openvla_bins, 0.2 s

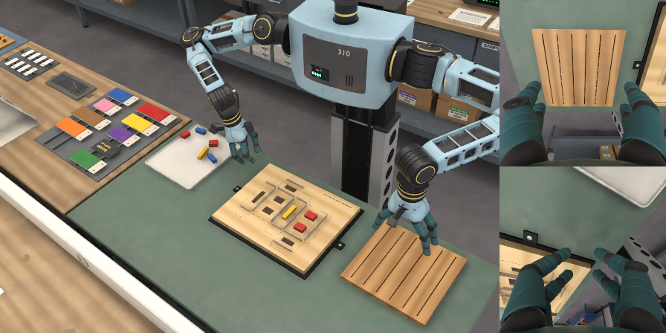R -2 -37 1603, 35 72 59, 29 -69 67, 31, tips 19 -24 131, 19 24 131, -19 23 131, -19 -23 131. L 366 156 1210, 10 72 68, -76 -39 52, 112, tips 18 66 131, 19 -66 131, -19 -66 131, -19 66 131. Base. Camera 1124, -10 -73 -68

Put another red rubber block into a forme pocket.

103 110 151 126 119 119 72 128 128 128 128 128 128 128 128 128 128 128 128 128 128 128 128 128 128 255 128 128 128 128 128 128 128 128 128 128 128 128 128 128 128
